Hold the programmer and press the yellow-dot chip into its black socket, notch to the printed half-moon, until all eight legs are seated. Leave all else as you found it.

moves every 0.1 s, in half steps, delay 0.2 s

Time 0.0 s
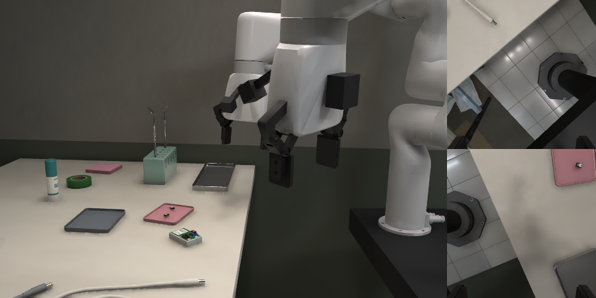C513 R512556504493599491412498548089e617472534 L526540389500600508571494571089e623475339

hold
R492502494500510500500 L494506513504492505500
R479506485501526498490 L484516530509480511500
R468510476501536498500 L477526545513470516500
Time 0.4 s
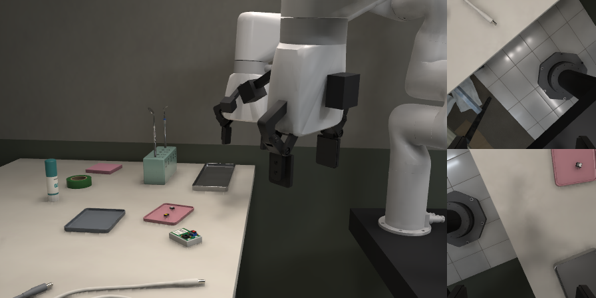C513 R512556504493599491413498548089e617472534 L526540389500600508570494571089e623475339

R465512473502540497486 L472528548514466519500
R463510472503542499500 L472528551514466522500
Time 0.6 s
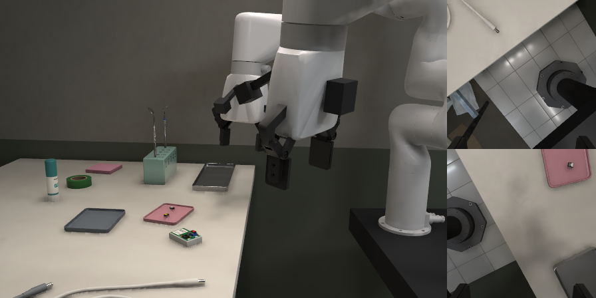C513 R509556502493599492418499557080e616472533 L524542393495599512565495576089e624475339

R462510474503542499492 L472528548513466523497
R465510473501542498500 L473528550510466524500
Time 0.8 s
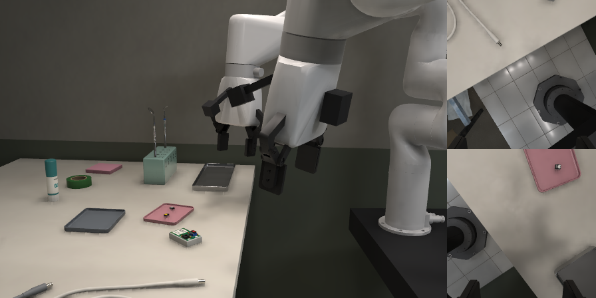C513 R505558499493600494429499571071e610472528 L521545399485598516553495584089e624475340

R464510475501542498491 L472528548509466526496
R465512473501542498500 L470528550507466525500
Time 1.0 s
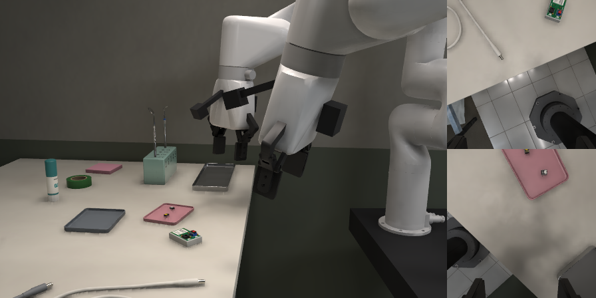C513 R502558497492600496437498578064e608472527 L519547403478596517546495589087e625475341

R466512472501540498492 L471528546506466526500
R465510473499540497500 L472528551506466526500
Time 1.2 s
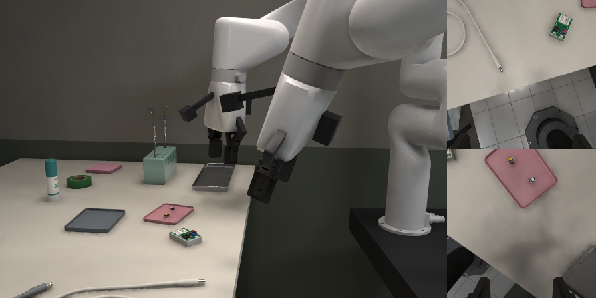C513 R498560494493600498453499588056e602473522 L515550408466593516533496594085e624474345

R465512476499540497491 L474528548504466527500
R465510473501542498500 L472526548502466526500
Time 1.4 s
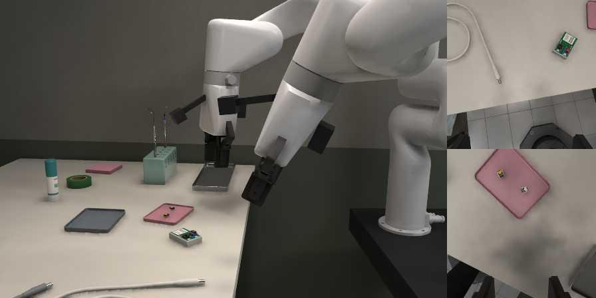C513 R495561492493600498462499593049e600473521 L513553412459590513525497597085e624473347

R465514473501542498492 L473528550502468526497
R463512472501542498500 L473530550499466526500
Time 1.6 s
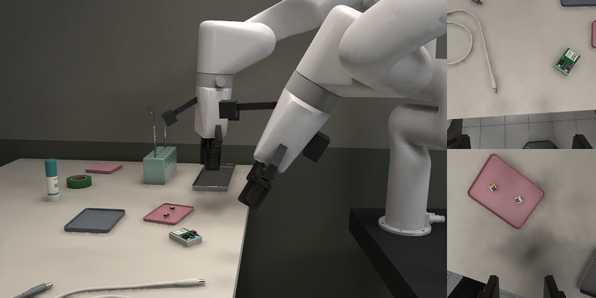C513 R492562489494600499475499597040e596474518 L510555417451586509513497599085e622472353

R465512476499540497492 L474528548497466525500
R466514475499540497500 L473526550495466525500
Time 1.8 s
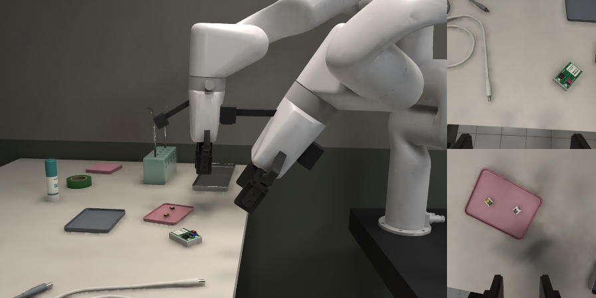C513 R487563486495600501494499600033e590477514 L507559422441581502499497600082e616471361

R466514475498542499493 L471524546495466525500
R466516475499542497500 L472524548494466527500
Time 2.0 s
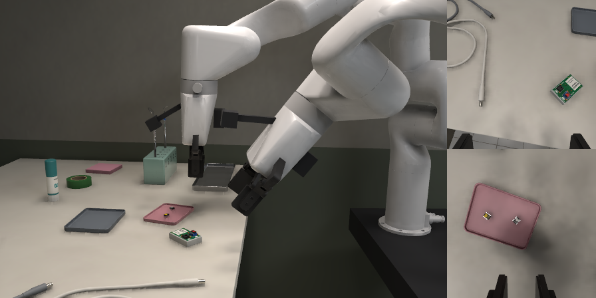C513 R485564484496600501504499600025e588478512 L505561426437577496491498600082e614471363

R466516475498542499500 L473524547492466526497
R466522475499540497500 L474524548490466525500
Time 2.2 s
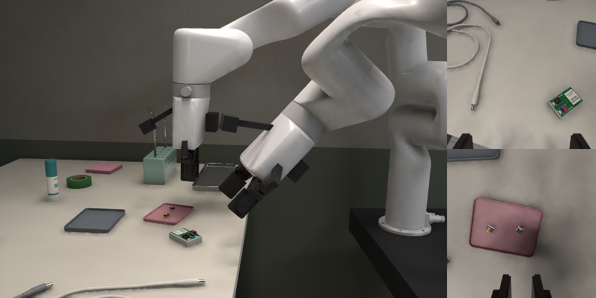C513 R481566482497600501518500598019e585480509 L502563430431572487480498598082e607472368

R468524476498540499500 L474522548489466524500
R467524477498542499500 L474526548487466523500
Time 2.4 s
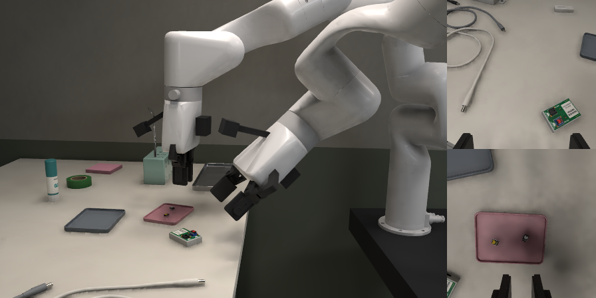C513 R478567479498600501532500595019e581482507 L500566435428565477469498595079e600474373

R471526478498542499500 L476526546484466523500e437562595
R475524480498536499500 L477526547484466523500
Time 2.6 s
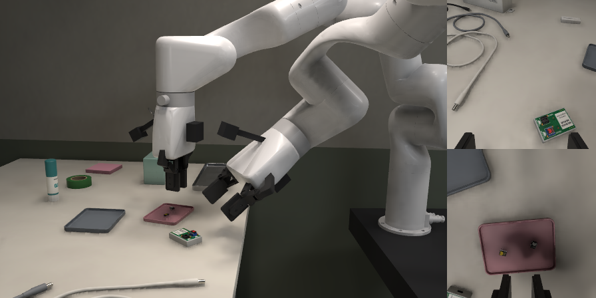C513 R475570477499600501545500589019e577485504 L497568439427559467458499591079e593478380

R481522485498530499500 L479524544484466520500
R484514491500522500500 L482520536486472517500
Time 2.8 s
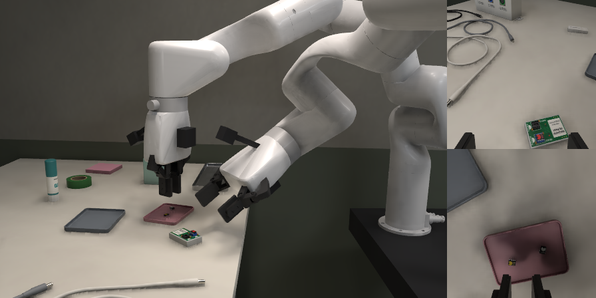C513 R472572474499600501557500582019e574488502 L494571444427552456448499585079e586483389

R488510492500514500500 L486514527488478514500
L492512519492486509500
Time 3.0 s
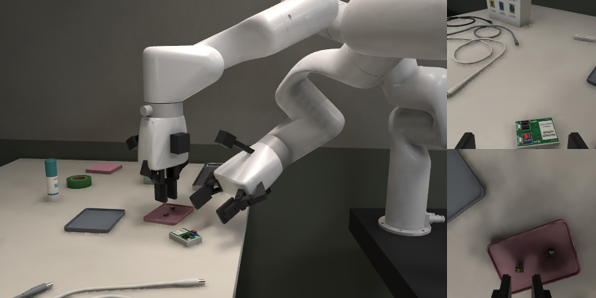C513 R470574473500600500565500576019e572491500 L492573448430545446439500579079e581491398

R498502496 L495508514
L495504507
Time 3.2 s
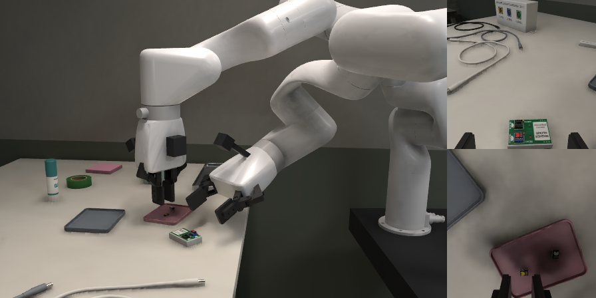C513 R469575472500600500568500573019e571492500 L491574451432541439434499575079e579498405

hold
R500500500 L500502500
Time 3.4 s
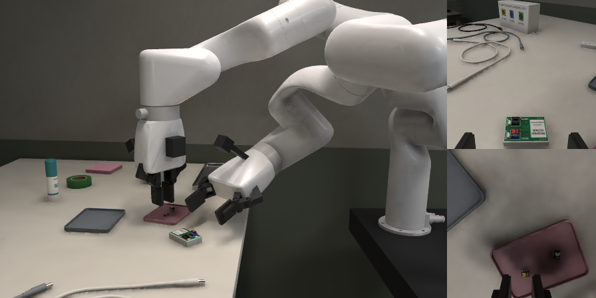C513 R469575472500600500568500573019e570492499 L491575452432539438432500574079e578502408

hold
hold
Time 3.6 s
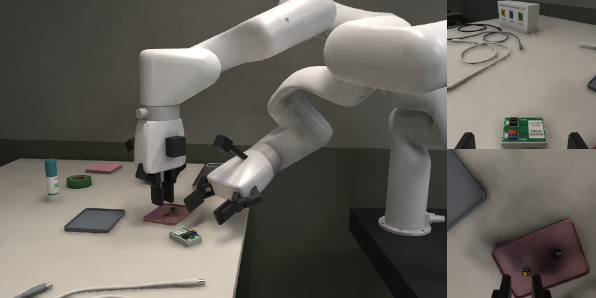C513 R469575472500600500568500573019e570492499 L490575452432539438432500574079e578502408

R501516506500494500500 L490514493
R502530511500488500500 L480530486500500500492
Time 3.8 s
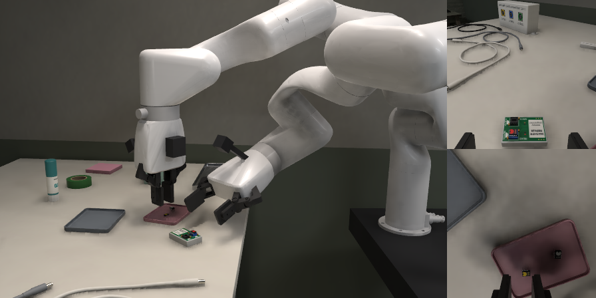C513 R469575472500600500568500573019e570492499 L491575452432539438432500574079e578502408

R503536509498488499500 L476536481
R502528504 L482526488500498500489
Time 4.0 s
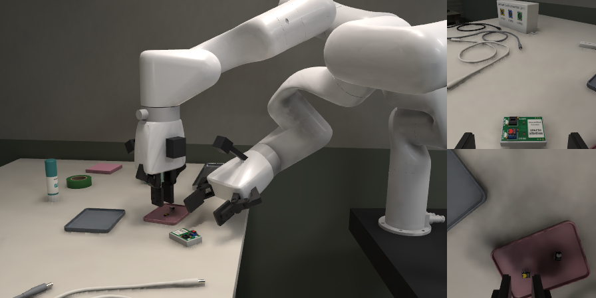C513 R469577473500600500566500575019e570492499 L490577452432539438433500574079e578502408

R501516498 L491514496500500500500
R501514503 L493512495
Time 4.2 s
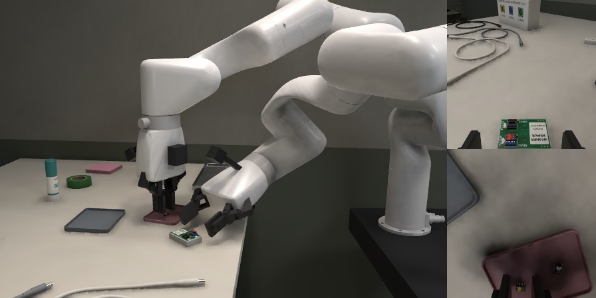C513 R469580474500600500563500577019e570493500 L487580449432539437432500573069e576504408

hold
hold
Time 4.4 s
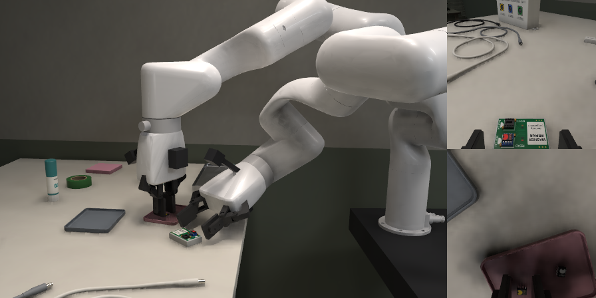C513 R470582474500600499563500578019e570493500 L487582449433539437432500573066e576505409

hold
R500500500502500501481 L500500500500500500460
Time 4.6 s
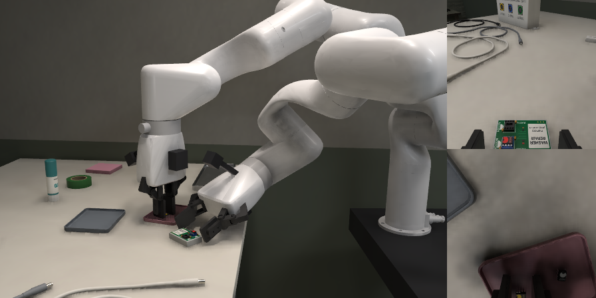C513 R469582474500600499563500578019e569493500 L486582449433539437432500573066e575505409

Re503502492 L500502500500500500460
L500500500500500500460
